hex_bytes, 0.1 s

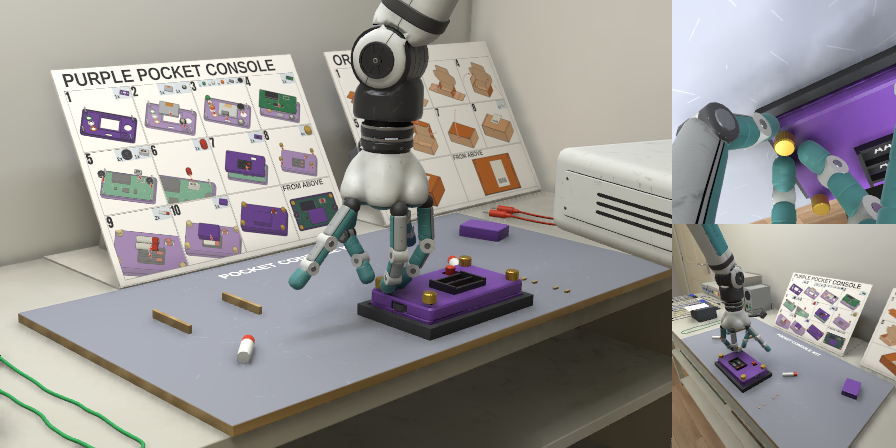R 61 363 1182, 0 100 0, 80 1 -60, 22, tips 0 -19 146, 112 -37 129, 11 15 147, -11 16 146, -111 -36 131. Base. Camera 424, 1 25 97, 100 -2 0

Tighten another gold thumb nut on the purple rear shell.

8098007FF7FB802814E0B80081B8008008008007E87DB80080B7EA802800800800800800800
